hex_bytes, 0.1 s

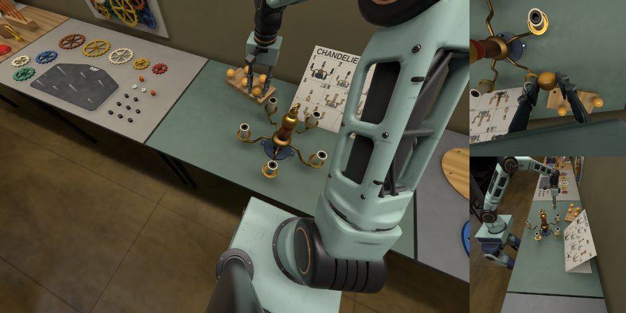R 86 479 519, 0 100 0, -96 0 30, 42. Base. Camera 682, 0 90 44, 100 0 0

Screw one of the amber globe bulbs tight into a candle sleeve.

8E58197D58037FF71FBBD800800800
